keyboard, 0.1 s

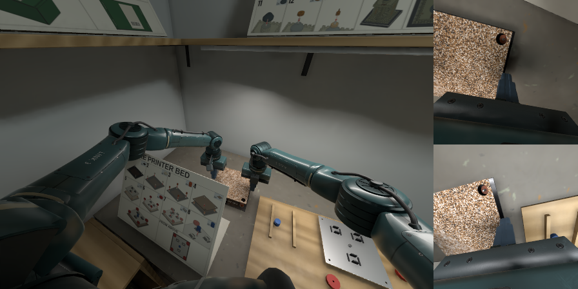R 161 534 418, 0 100 0, 93 1 -38, 0. L -13 534 488, 1 100 -1, -93 1 37, 0. Base. Camera 590, 0 58 82, 100 0 0

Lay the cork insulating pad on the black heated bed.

-
